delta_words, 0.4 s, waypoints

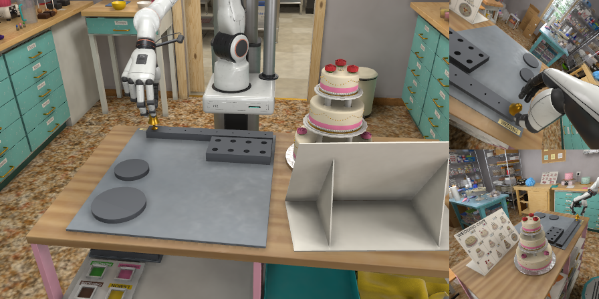R -259 582 1309, 1 100 1, -12 1 -99, 42, tips 21 34 177, 34 98 178, 9 99 178, -14 57 94, -30 56 85. Base. Camera 694, -1 50 87, 100 2 0

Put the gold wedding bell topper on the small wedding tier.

R down 24 tipaway 0 close 1t500500500i500500500m500500500r500500500l500500500 B500500500
